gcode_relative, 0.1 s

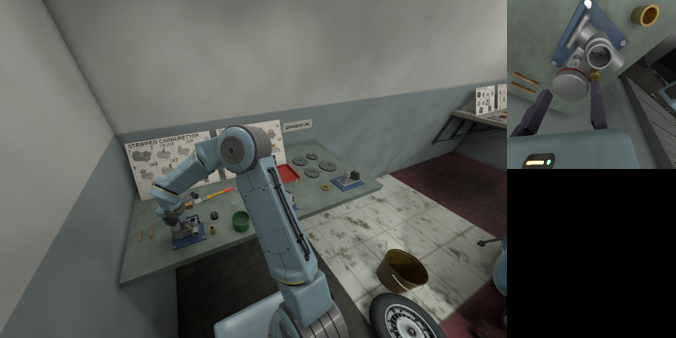R 491 256 899, 1 0 -100, -62 -79 0, 62. Camera 20 151 1469, 74 -31 -60, -38 -92 0

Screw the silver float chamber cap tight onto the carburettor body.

G91 G1 X5.7 Y-1.9 Z-0.3 A-0.1 B0.1 C10.8 S62.4
